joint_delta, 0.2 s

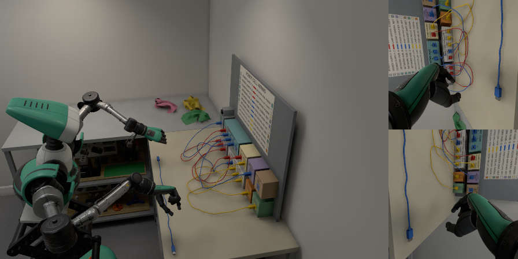R joints 126 76 -110 123 50 -60 8, 561 -314 150, 41 -55 -73, 80 60 0, 17, tips 15 25 124, 15 69 125, 6 44 74, -10 40 66, -21 39 60. L joints 136 63 -123 124 46 -61 22, 569 257 145, 44 56 -70, -79 62 0, 18, tips 15 -24 124, 15 -70 125, 7 -44 74, -10 -40 66, -22 -39 59. Torso joints 191. Base. Camera 443 -1318 1091, 17 86 -48, 98 -20 -1

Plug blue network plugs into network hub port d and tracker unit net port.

R505486462507437435607500t500500500i500500500m500500500r500500500l500500500 L472464495496465418605501t500500500i500500500m500500500r500500500l500500500 B500500500
